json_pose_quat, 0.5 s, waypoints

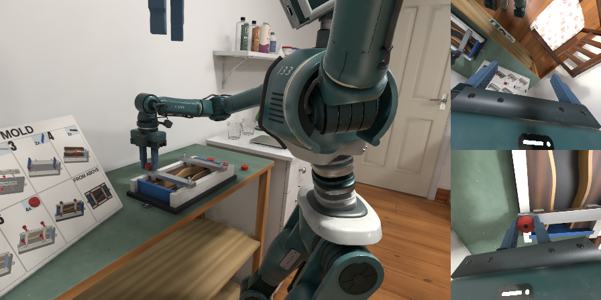R 504 -183 925, 0 0 -100, -93 37 0, 31. L 332 252 1309, 0 0 -100, 0 100 0, 110. Base. Camera 223 721 1262, 3 -96 -28, -100 -4 4
{"right": {"position": [0.504, -0.183, 0.925], "rotation": [0.001, -0.560, 0.829, 0.001], "gripper": 0.031}, "left": {"position": [0.332, 0.252, 1.309], "rotation": [0.000, 0.000, 1.000, 0.000], "gripper": 0.110}, "base": [0.000, 0.000, 0.000]}

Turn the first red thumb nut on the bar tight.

{"right": {"position": [0.505, -0.183, 0.924], "rotation": [0.001, -0.845, 0.535, 0.002], "gripper": 0.042}, "left": {"position": [0.332, 0.252, 1.308]}}
